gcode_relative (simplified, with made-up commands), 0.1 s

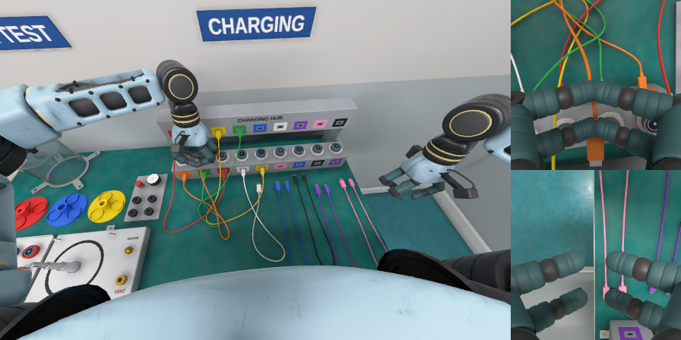R 269 -405 919, -20 0 -98, 0 100 0, 14, tips 19 -15 109, 19 15 109, -19 15 109, -19 -15 109. L 415 128 926, -23 6 -97, 16 99 2, 0, tips 19 4 108, 19 -5 110, -19 -6 110, -19 5 110. Base. Head -6 57. Camera 122 -8 1331, 53 -5 -84, -10 -100 0

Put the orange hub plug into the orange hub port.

T1 G91 G1 X0.0 Y0.0 Z0.0 A0.0 B0.0 C0.0 S14.2
T2 G91 G1 X8.8 Y2.2 Z-1.4 A0.1 B-0.1 C1.8 S0.0
